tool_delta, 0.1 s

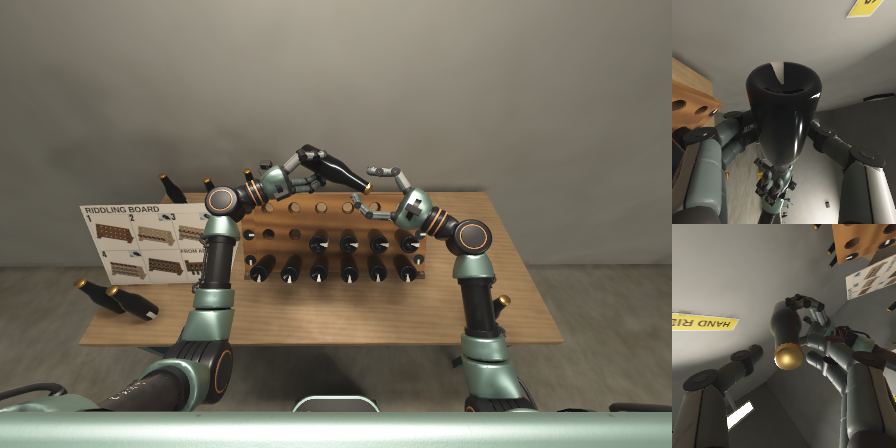R 67 388 416, -83 -10 55, -48 65 -60, 48, tips 0 -32 145, 12 33 147, -12 33 147. L -34 384 483, 88 -11 46, -3 -99 -17, 47, tips 0 31 145, 12 -33 147, -12 -33 147. Base. Head 0 52. Camera 862, 0 78 62, 100 0 0

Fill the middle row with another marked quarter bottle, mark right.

R513508454491507493524t500486500i500512500m500512500 L516494485503498520486t500467487i500529491m500529491 B500500500 E499500
